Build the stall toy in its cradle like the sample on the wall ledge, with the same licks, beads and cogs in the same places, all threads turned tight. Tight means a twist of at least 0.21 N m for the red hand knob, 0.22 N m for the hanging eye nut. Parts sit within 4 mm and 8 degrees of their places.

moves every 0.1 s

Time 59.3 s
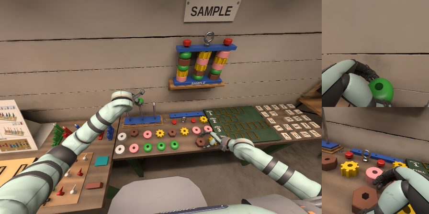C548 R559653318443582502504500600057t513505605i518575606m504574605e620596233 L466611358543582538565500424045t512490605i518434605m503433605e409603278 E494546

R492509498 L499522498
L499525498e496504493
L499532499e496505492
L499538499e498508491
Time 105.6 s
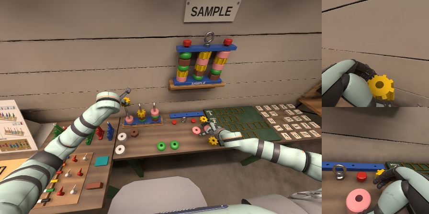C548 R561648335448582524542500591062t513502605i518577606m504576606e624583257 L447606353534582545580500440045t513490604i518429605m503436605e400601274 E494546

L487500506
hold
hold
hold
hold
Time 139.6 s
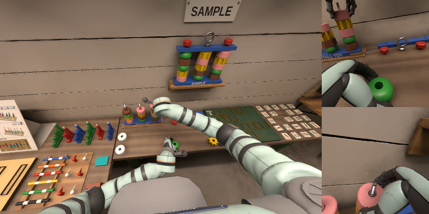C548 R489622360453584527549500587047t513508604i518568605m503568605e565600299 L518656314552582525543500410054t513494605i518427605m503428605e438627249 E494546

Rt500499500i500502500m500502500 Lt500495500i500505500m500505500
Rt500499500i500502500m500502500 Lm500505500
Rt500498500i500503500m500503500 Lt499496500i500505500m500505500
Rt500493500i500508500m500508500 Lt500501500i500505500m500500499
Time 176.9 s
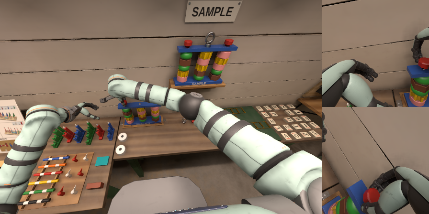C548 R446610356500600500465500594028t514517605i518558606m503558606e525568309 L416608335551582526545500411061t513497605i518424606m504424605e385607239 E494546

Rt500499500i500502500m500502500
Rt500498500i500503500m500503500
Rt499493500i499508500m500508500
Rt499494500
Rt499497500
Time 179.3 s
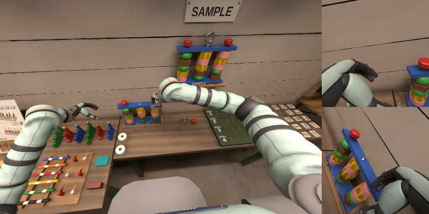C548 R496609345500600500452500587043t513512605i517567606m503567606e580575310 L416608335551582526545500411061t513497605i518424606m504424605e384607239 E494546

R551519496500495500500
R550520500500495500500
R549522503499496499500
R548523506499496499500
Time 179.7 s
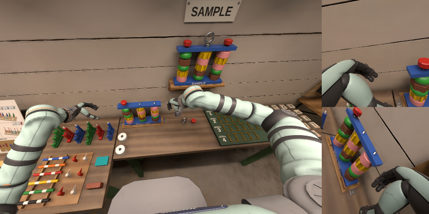C548 R517618345500600500445500584043t513512605i517567606m503567606e599578298 L416608335551582526545500411061t513497605i518424606m504424605e384607239 E494546

R546525508500496500500
R544526510500496500500
R542529512500496500500
R540531513500496500500
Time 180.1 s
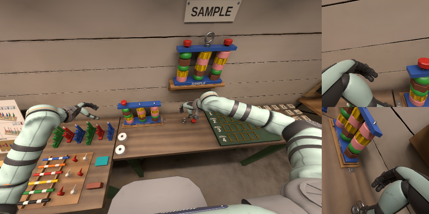C548 R537630350500600500440500580043t513512605i517567606m503567606e610578288 L416608335551582526545500411061t513497605i518424606m504424605e384607239 E494546

R538532513500496500500
R535532513501497499500
R529529511501497499500
R522521508
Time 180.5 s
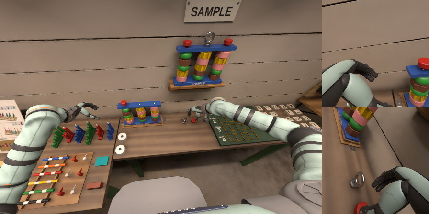C548 R552645355500600500436500577043t513512605i517567606m503567606e612581284 L416608335551582526545500411061t513497605i518424606m504424605e384607239 E494546

R514512505500499500500
R505504501
hold
hold
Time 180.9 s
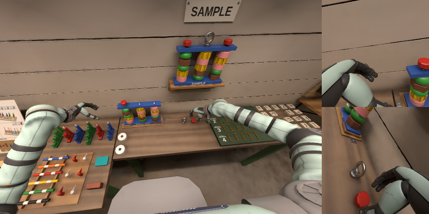C548 R555648357500600500435500576043t513512605i517567606m503567606e612582283 L416608335551582526545500411061t513497605i518424606m504424605e384607239 E494546

hold
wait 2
R499498500
hold
hold
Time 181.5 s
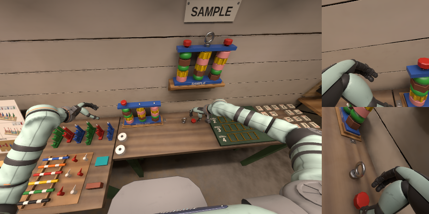C548 R555648357500600500435500576043t513512605i517567606m503567606e612582284 L416608335551582526545500411061t513497605i518424606m504424605e384607239 E494546

hold
R499508498
R499517498
R500518499
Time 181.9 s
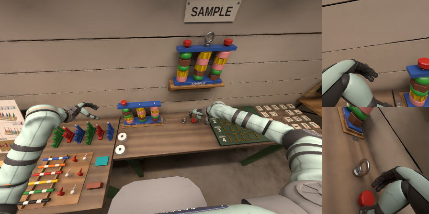C548 R555653357500600500435500576043t513512605i517567606m503567606e610584284 L416608335551582526545500411061t513497605i518424606m504424605e384607239 E494546

R501515499
R500509499
hold
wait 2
Rt500507500i500495500m500494500 Lt500505500i500495500m500495500
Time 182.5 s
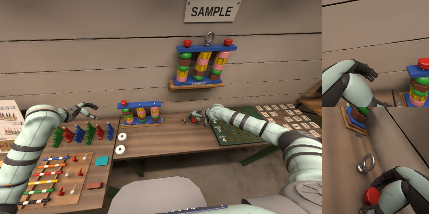C548 R555657357500600500435500576043t513512605i517567606m503567606e609587283 L416608335551582526545500411061t513497605i518424606m504424605e384607239 E494546

hold
Rt500506500i500494500m500494500
Rt500505500i500494500m500494500
Rt500505500i500494500m500494500
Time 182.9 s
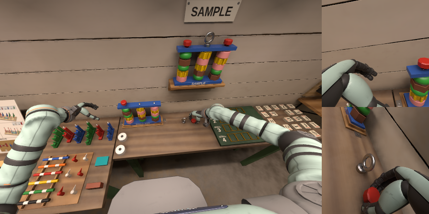C548 R555657357500600500435500576029t513518605i517560606m503560606e609587283 L416608335551582526545500411070t513502605i518420606m504420605e384607239 E494546

Rt500500499i500498500m500496500
Rt500509498i500494499m500497499
Rt501518495i500490497m500496497
Rt502524493i500486496m500493497
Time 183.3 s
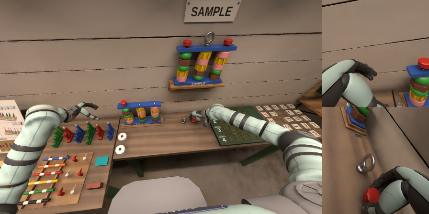C548 R555657357500600500435500576026t513519604i518558606m503558606e609587283 L416608335551582526545500411070t513502605i518420606m504420605e384607239 E494546

Rt502522493
R499491498i499486495m501492497 L503497500500502501500
R497479497m501491497 L508495503500505504500
R492467495 L512493507501507507500
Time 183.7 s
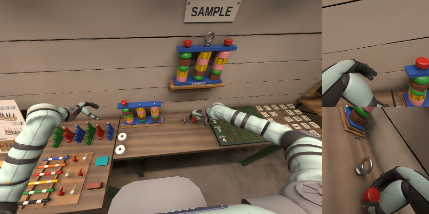C548 R554653356500600500435500576025t513521604i518558605m503558605e610585283 L417607336550583524542501409070t513502605i518420606m504420605e384606241 E494546

R485459491 L514493508501509509500
R477455488 L515492509501510510500
R470456485 L516492509502510510500
R464460484 L516492509502510509500
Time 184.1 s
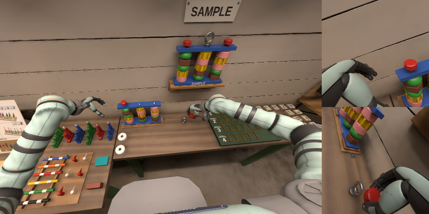C548 R545635352500600500435500576025t513520604i518557605m503558605e613577285 L424605340540590519528508404070t513502605i518420606m504420605e383603250 E494546

R459465483 L516493508501510509500
R455470484 L517493508501510510500
R453474486 L518493509501511510500
R452475491 L518494509501511510500
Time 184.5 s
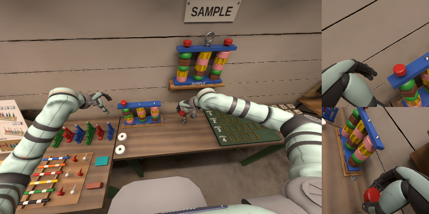C548 R526622345500600500435500576025t513520604i518557605m503558605e606576293 L431603344529595515511512401070t513502605i518420606m504420605e385599259 E494546

R451474496 L517495509502511510500
R452474503 L517496508502510510500
R453473512500501501500 L517498507501510509500e511497518
R456476519 L517500507501510509500
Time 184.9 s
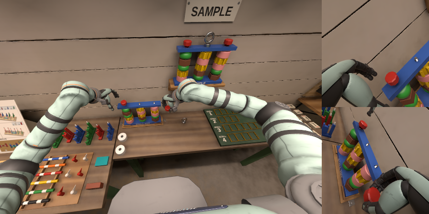C548 R505611347500600499436500577025t513520604i518557605m503558605e590573306 L438602348517598513493514401070t513502605i518420606m504420605e389596267 E494546

R459481525 L517502507501510510500
R466485526501500500500 L515504505501509509500
R475490521 L512504504501508507500
R485494513 L509505502501505504500
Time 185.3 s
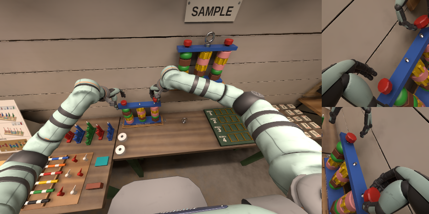C548 R490605357501600499436501577025t513520604i518557605m503558605e573569313 L444604351505599513478514403070t513502605i518420606m504420605e393595272 E494546

L506508500501502502500
L503512499
L502515499
L501512499
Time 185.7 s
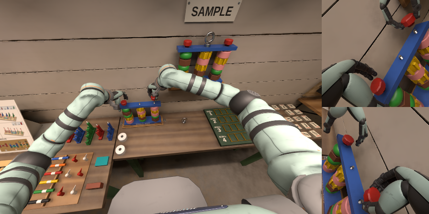C548 R488604359500600500436500577025t513520604i518557605m503558605e571569313 L445610352503599513476514404070t513502605i518420606m504420605e394598271 E494546

L500505499
hold
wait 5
R501499499
hold
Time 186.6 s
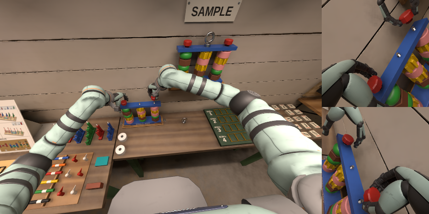C548 R488604359500600500436500577025t513520604i518557605m503558605e571569313 L445612352504599513476514404070t513502605i518420606m504420605e394599270 E494546

hold
hold
R501504499
R501509498
R501509498501500500500
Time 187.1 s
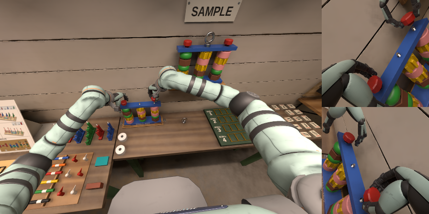C548 R488607359500600500436500577025t513520604i518557605m503558605e571571313 L445612352504599513476514404070t513502605i518420606m504420605e394599271 E494546

R501507499
R501506499
R501505499500501500500
R500502499500507500500
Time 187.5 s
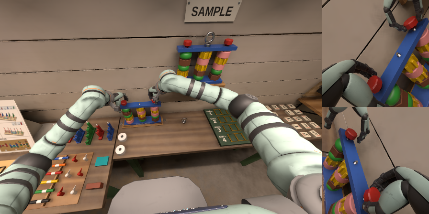C548 R488610359500600501437499577025t513521604i518558605m503558605e572573312 L445612352504599513476514404070t513502605i518420606m504420605e394599271 E494546

R500500499500513500500
R501498498500515500500
R501499498500515500500
R501499499500515500500
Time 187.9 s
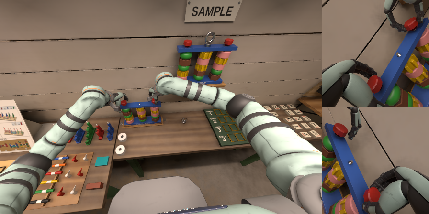C548 R488611359500600501454499589025t513521604i518558605m503558605e569573313 L445612352504599513476514404070t513502605i518420606m504420605e394599270 E494546

R501498498500514500500
R501498498500509500500
hold
hold
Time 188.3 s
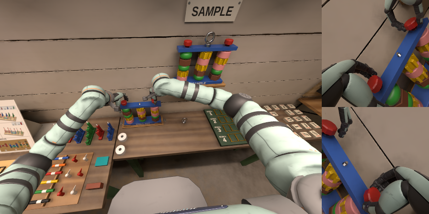C548 R488611359500600501467499594025t513521604i518558605m503558605e567573313 L445612352504599513476514404070t513502605i518420606m504420605e394599270 E494546

Rt502519495i499487497m500492498 L507498489
Rt502515496i499490498m500493498 L513499480500501500500
Rt501513497i499491498m501494498 L511499480
Rt501510498i500493499m501495499 L505499482
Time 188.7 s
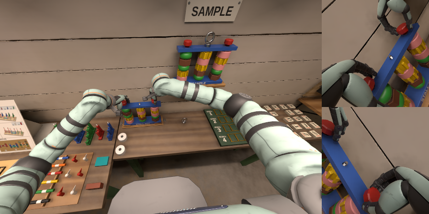C548 R488610359500600501466499594025t513520604i518558605m503558605e567573313 L449612346504599514475514404073t513502605i518420606m504414605e394600268 E494546

Rt500508499i500495499m501497499 L499499485m500506500
Rm500497499 L492499487m499508500
Rt500508499i499495499 L484499492m498509500
Rt499506499 L478499498
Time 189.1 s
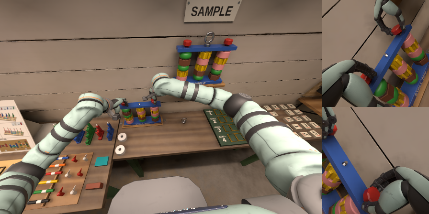C548 R488610359500600501466499594026t514520605i518559606m504559606e567572313 L446612341504599513474514405071t513503605i518420606m508419605e390601264 E494546

Rt499505499i499494499m500496499 L474499504m496505500
Rt499503499 L475501511m495499501
Ri499494499 L484503516m496496501
L495500516i499493499m498496500
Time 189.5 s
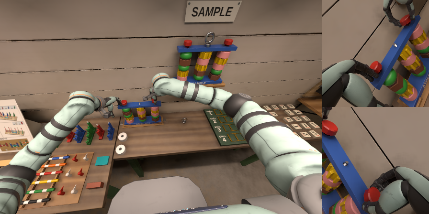C548 R489610360500600501466499594027t513520605i517559606m503560606e568573314 L438612345504599514474514404065t513503605i517427607m503423605e388598263 E494546

R502499499t500505499i500494499 L504500514i500490498m500496500e510502511
Rt501508499 L512500512i501489498
Rt501509498i500494498m500496498 L519499506i502490498
Rm500496499 L524498500m501499500
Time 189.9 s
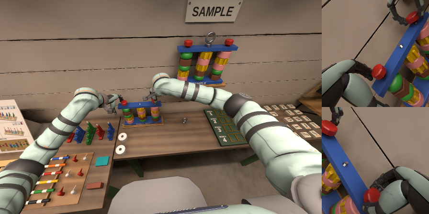C548 R489611359500600500466500594026t513519605i517558605m503558605e568573313 L441612349504599513476514404073t513503605i514415604m503420605e392599267 E494546

Rt501508498i500496499 L525498494i503500500
Rt500511498i500494499 L522498489i503503501
Rt500514496i500492498m501495498 L515498485i501505501
Rt500515497i499491498 L507498484i500505501m501506500
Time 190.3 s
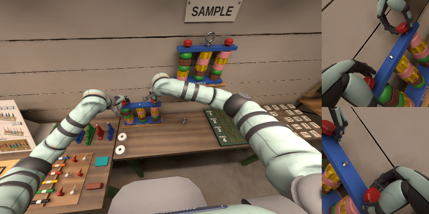C548 R488611359500600500466500594026t513519604i518558605m504558605e567572313 L449612346504599513475514404075t513502605i518416604m503413605e394601268 E494546

Rt500513497i499492498 L499498485m501508500
Rm500495499 L492499487m500509500
L484499492m498510500
L478499497m498508500
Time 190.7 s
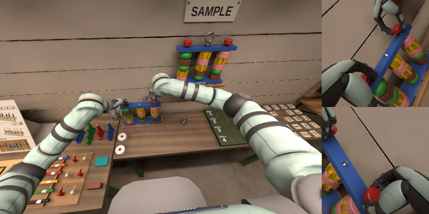C548 R488610359500600501466499594026t514521604i518559605m504559606e567573313 L446612341504599513474514405070t513502605i518420605m508420605e391601264 E494546

Rt500510498 L475499505m495505500
Rt499508498i499491498 L476502511m495499501
L484503515m496496501
Rt500507498 L495500516i499493499m498495500
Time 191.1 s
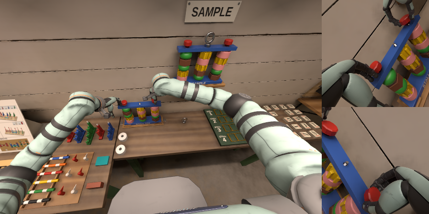C548 R489611360500600501466499594026t513521604i517559605m504559606e568573314 L438612345504599514474515404065t513502605i517426606m503424605e388599263 E494546

Ri500492498 L504500515i500491499m500495500
Rt500509498m500495498 L512500512i502490499
Rt501511498 L519499506i502491499m501498500
Rt501514497i500492498m500495498 L524498500
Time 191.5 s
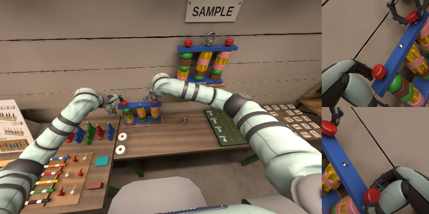C548 R489611359500600500466500594026t513519604i518557605m503558605e568573313 L441613349504599513476514404073t513502605i515414604m503420605e391599266 E494546

Rt501516496 L525498493i503501500
Ri499491498 L522498488i503504501
Rt500515497 L514498486i502504501m501504500
Rt500514497 L507498484i500504501
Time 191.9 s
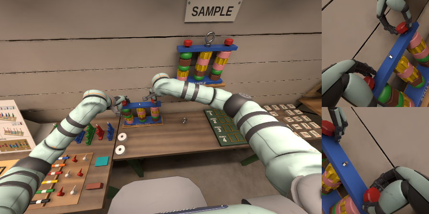C548 R488611359500600500466500594025t513520604i518557605m503558605e567573313 L449613346504599513475514404075t513502605i519416605m503414605e394601268 E494546

L499499485m501508501
Rt500513497i500492498 L492499487m500509501
Rt499511497i500493498m500495499 L484498492m499510501e492501489
Rt499510498 L478499497m498508500
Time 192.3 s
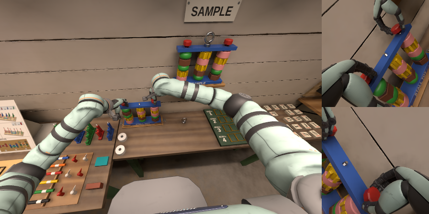C548 R488610359500600501466499594026t514521604i518559605m503559605e567573313 L447612341504599513474514405070t513502605i518419606m508419605e391601264 E494546

Rt499508498 L474500505m496506500
Ri499490498 L476502511m495500500
Ri499491498 L485503515m497496500
L495500516i499493499m498495500
